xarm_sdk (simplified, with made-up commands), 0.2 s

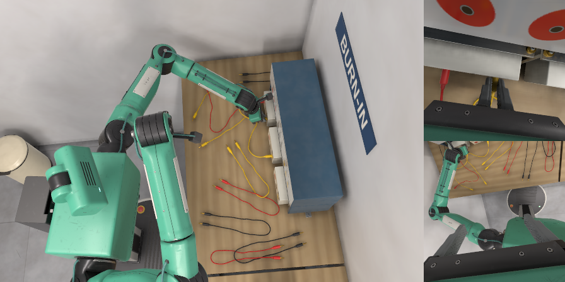R 315 147 650, -3 26 -97, 11 -96 -26, 110. L 606 523 42, 42 5 -91, 12 -99 1, 11. Base. Camera 529 -246 1611, -9 38 -92, 100 5 -8
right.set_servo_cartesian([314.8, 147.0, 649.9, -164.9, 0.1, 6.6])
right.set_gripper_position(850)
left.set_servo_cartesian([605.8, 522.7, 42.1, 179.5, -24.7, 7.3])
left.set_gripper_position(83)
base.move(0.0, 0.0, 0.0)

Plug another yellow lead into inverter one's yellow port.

right.set_servo_cartesian([314.2, 146.5, 650.1, -164.9, 0.0, 6.6])
left.set_servo_cartesian([604.4, 522.1, 42.6, 179.3, -25.0, 7.4])
left.set_gripper_position(214)
base.move(-0.2, 0.0, 0.0)
